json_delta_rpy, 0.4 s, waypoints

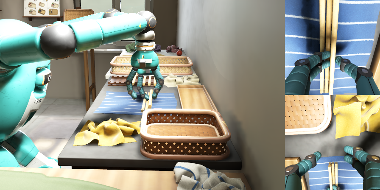R 572 -223 96, 0 0 -100, -100 1 0, 49, tips 0 -34 146, 12 33 147, -12 33 147. L 588 -17 31, 9 -1 -100, 100 -1 9, 9, tips 0 14 146, 12 -12 147, -12 -12 147. Base. Camera 609 -1269 391, -4 96 -27, 100 4 0

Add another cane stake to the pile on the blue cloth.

{"right": {"grip": 0.40, "thumb": {"thumb_x": 0.0, "thumb_y": -0.3, "thumb_z": 0.0}, "index": {"index_x": 0.0, "index_y": 0.4, "index_z": 0.1}, "middle": {"middle_x": 0.0, "middle_y": 0.4, "middle_z": 0.1}}, "left": {"position": {"x": 0.1, "y": 0.1, "z": 0.2}, "grip": 0.11, "thumb": {"thumb_x": 0.0, "thumb_y": 3.0, "thumb_z": 0.0}, "index": {"index_x": 0.0, "index_y": -3.0, "index_z": 0.0}, "middle": {"middle_x": 0.0, "middle_y": -3.0, "middle_z": 0.0}}, "base": {"forward": 0.0, "left": 0.1, "turn_left": 0.0}}
